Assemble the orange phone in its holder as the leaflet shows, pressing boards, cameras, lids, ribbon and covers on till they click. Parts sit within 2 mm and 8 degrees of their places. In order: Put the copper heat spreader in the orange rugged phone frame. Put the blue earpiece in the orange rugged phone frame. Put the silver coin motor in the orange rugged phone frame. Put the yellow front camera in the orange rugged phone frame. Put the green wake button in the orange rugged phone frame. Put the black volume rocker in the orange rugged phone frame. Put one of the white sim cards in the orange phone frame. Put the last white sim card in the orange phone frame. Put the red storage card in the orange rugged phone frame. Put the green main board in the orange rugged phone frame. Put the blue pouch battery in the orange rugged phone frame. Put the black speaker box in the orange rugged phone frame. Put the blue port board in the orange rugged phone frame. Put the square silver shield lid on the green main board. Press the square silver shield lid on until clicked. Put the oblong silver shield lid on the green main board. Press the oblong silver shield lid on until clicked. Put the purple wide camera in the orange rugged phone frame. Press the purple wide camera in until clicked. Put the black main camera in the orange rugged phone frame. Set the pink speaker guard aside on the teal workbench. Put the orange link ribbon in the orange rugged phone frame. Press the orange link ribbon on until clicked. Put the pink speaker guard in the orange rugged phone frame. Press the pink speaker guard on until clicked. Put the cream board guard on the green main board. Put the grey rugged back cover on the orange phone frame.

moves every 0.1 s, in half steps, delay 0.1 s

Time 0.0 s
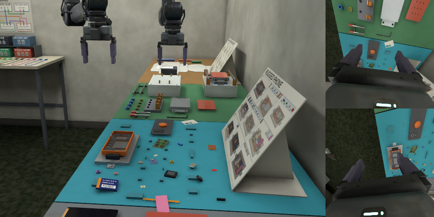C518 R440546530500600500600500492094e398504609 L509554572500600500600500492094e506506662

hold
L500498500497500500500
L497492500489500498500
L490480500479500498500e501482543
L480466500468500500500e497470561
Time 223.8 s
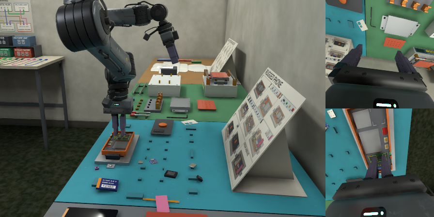C518 R461602496500600500400500508014e456506417 L514552585534594497507500600094e405507588

R501498436501496504500
R500500407500494507500
R500500387501494509500e499438434
R500502380501494509500
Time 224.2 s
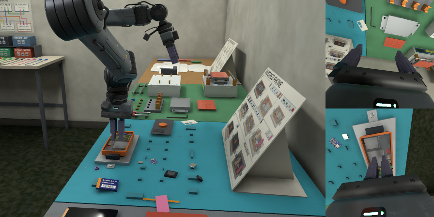C518 R461602477495600501400495504014e455496405 L514552585534594497507500600094e405507588

R500502377501494509500
R499500378503494510500
R500500380503492510500
R501500388501494509500
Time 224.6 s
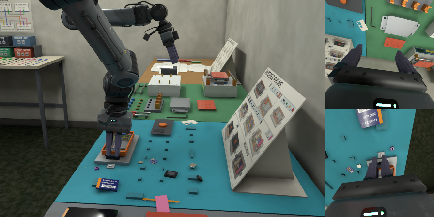C518 R462602450487599501401487499014e453481394 L514552585534594497507500600094e405507588

R501500406500496507500
R500502431501496504500
R499502461
R500500486
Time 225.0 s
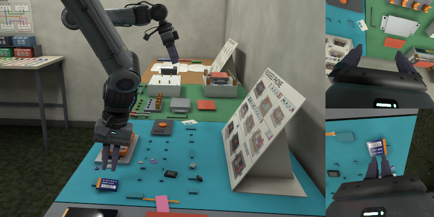C518 R462602434484599502401484496014e452475390 L514552585534594497507500600094e405507588

R499500496498500501500
R500500500
hold
hold
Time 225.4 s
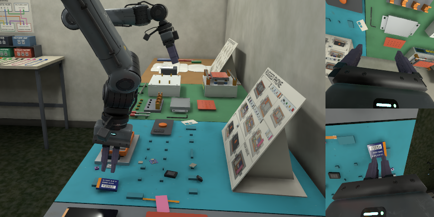C518 R462602434483599501401483496014e452475390 L514552585534594497507500600094e405507588

R500502500503500500540
R502506499506500501540
R501512494508502501540
R501516494512502503540
R498518494512502503535
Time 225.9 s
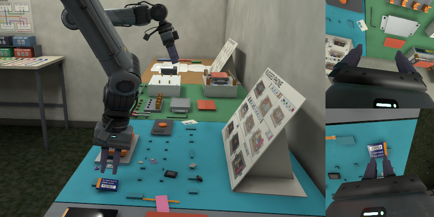C518 R462604433483598505402483496028e452475390 L514552585534594497507500600094e405507588

R500518493512502503500
R498518494512502503500
R500516497511502502500
R500514500
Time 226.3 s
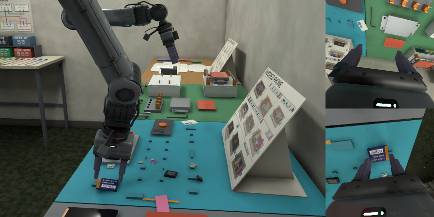C518 R462608432480597516402480496059e452476391 L514552585534594497507500600094e405507588

R498512501
R498510501
R497506500
R498502501
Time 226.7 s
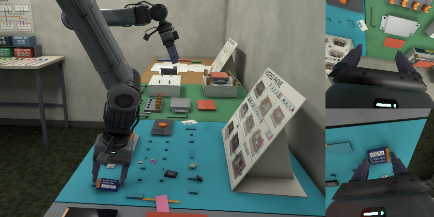C518 R462611432480596517402480495063e452478391 L514552585534594497507500600094e405507588

hold
hold
hold
R500500500500500500492
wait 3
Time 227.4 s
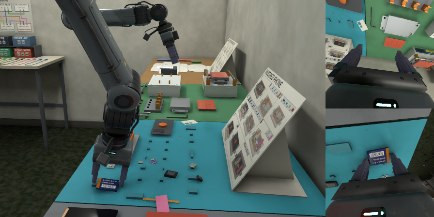C518 R462611432480596517402480495063e452478391 L514552585534594497507500600094e405507588

hold
R500500500500500500492
hold
hold
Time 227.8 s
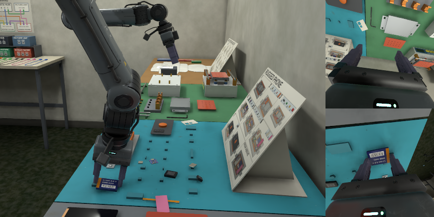C518 R462611432480596517402480495055e452478391 L514552585534594497507500600094e405507588

R500496500
R500488500
R502476499
R500464497
R501458502500502500500
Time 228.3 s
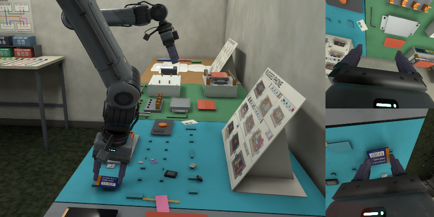C518 R462607432480596517402480496055e451474389 L514552585534594497507500600094e405507588

R500460507498506501500
R501472522494520499500
R504488544489538498500
R505498565485558496500e500518507
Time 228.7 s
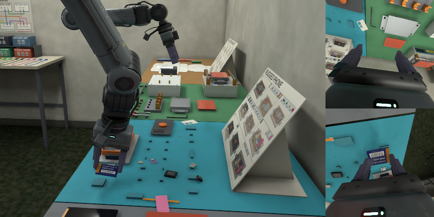C518 R462600435482597516402481507055e450471388 L514552585534594497507500600094e405507588

R509502585483574493500
R509502592483584490500
R508502597486588490500
R508502597489590488500
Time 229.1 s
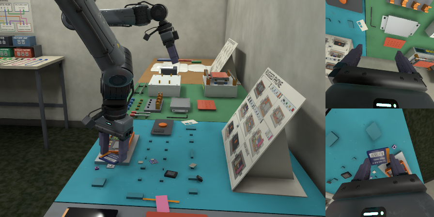C518 R464600454495599510422490561055e448481392 L514552585534594498507500600094e405507588

R511502598492590486500
R508502593494586485500
R508504587497580485500e478564555
R505506573500566486500
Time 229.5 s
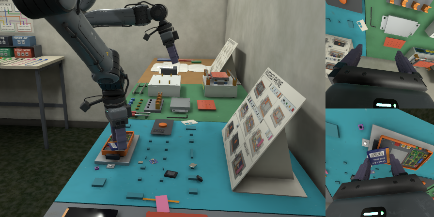C518 R465600473509600504469499595055e443492400 L514552585534594498507500600094e405507588

R506508550502546489500
R501508526501526492500
R503506510499510496500
R502504503
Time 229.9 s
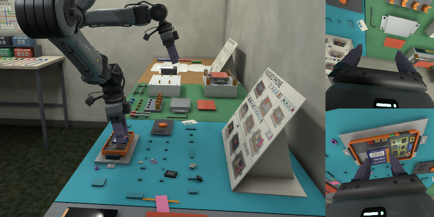C518 R466602484517598499507500600055e441501410 L514552585534594498507500600094e405507588

R503502500500500500500
hold
hold
R499502498
hold
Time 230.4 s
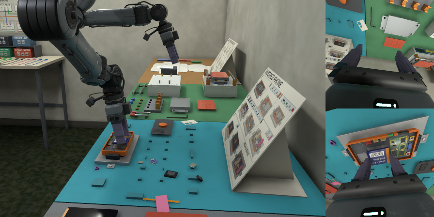C518 R466602485518598499507500600055e441502410 L514552585534594497507500600094e405507588

R500502500
R500504500
R500506500
R500506500
